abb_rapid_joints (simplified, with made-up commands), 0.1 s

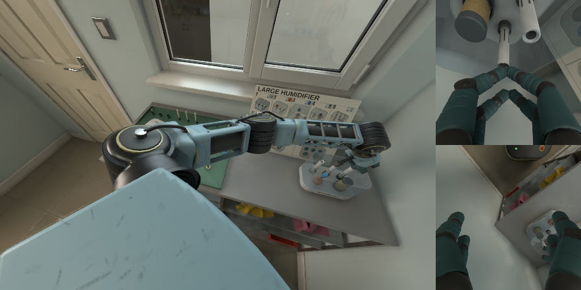R joints -40 134 58 106 -57 88 140, 431 -199 347, 0 0 -100, 0 100 0, 112, tips 19 -66 131, 19 66 131, -19 66 131, -19 -66 131. L joints 71 1 -71 47 -131 57 115, 697 -21 140, 55 -22 -81, 37 93 0, 0, tips 19 4 131, 19 -8 131, -19 -5 132, -19 7 131. Torso joints 763. Base. Head 54 52. Camera 99 59 616, 36 50 -79, 81 -59 0
T_ROB_R: MoveAbsJ [-39.9,133.9,58.2,106.4,-56.9,88.5,140.4], v10, fine, tool0;
T_ROB_R: g_MoveTo 111.7;
T_ROB_R: Set_thumb [18.6,-65.9,131.2];
T_ROB_R: Set_index [18.6,65.7,131.2];
T_ROB_R: Set_middle [-18.6,65.7,131.2];
T_ROB_R: Set_ring [-18.6,-65.7,131.2];
T_ROB_L: MoveAbsJ [71.0,1.3,-70.5,47.3,-131.2,56.5,115.4], v10, fine, tool0;
T_ROB_L: g_MoveTo 0.0;
T_ROB_L: Set_thumb [18.5,4.1,130.9];
T_ROB_L: Set_index [18.6,-8.3,131.2];
T_ROB_L: Set_middle [-18.6,-5.1,131.6];
T_ROB_L: Set_ring [-18.6,7.1,131.5];
Set_torso [763.3];
Set_base [0.0,0.0,0.0];
Set_head [53.9,52.0];

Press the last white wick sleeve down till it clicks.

T_ROB_L: MoveAbsJ [70.4,1.0,-70.8,46.5,-131.4,55.6,115.2], v40, fine, tool0;
T_ROB_L: g_MoveTo 0.1;
T_ROB_L: Set_thumb [18.5,0.5,129.3];
T_ROB_L: Set_index [18.6,-2.4,128.8];
T_ROB_L: Set_middle [-18.6,0.4,128.6];
T_ROB_L: Set_ring [-18.6,2.1,128.5];
Set_base [0.0,-0.1,0.0];
